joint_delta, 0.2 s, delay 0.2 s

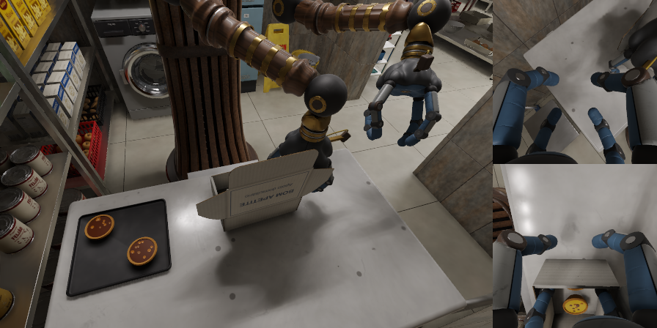R joints -28 39 -19 39 12 -77 80, 660 167 47, 0 -1 -100, 77 -64 0, 85, tips 0 -53 179, 52 0 179, 0 52 179, -52 0 179. L joints 19 6 10 100 34 -83 68, 688 377 205, 57 -34 -75, -6 -92 38, 79, tips 0 50 179, 49 0 178, 0 -49 178, -49 0 178. Torso joints 655. Base. Camera 1018 -98 595, -62 20 -76, 25 97 4

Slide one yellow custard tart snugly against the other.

R494509503460503532494496t500501500i496500499m500497499r503500500 L500500500500500500500501t500500500i501500499m500499499r499500499 B500500500
